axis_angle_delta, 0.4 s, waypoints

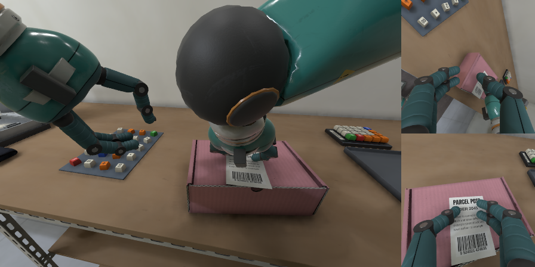R 459 -88 94, 63 -29 -72, -24 -95 18, 29, tips 0 -23 145, 12 23 147, -12 23 147. L 418 103 168, 53 -40 -75, 42 -64 64, 30, tips 0 24 146, 12 -23 146, -12 -23 147. Base. Head 0 28. Camera 199 0 275, 88 0 -47, 0 -100 0

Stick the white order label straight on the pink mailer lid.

right position: 0.9 -0.4 -0.2; rotation: -0.08 0.09 0.99 3.1; gripper: 3.3; thumb: 0.0 -0.4 0.1; index: 0.0 -0.1 0.0; middle: 0.0 -0.1 0.0
left position: 0.0 0.0 0.0; gripper: 3.0; thumb: 0.0 0.0 0.0; index: 0.0 0.0 0.0; middle: 0.0 0.0 0.0
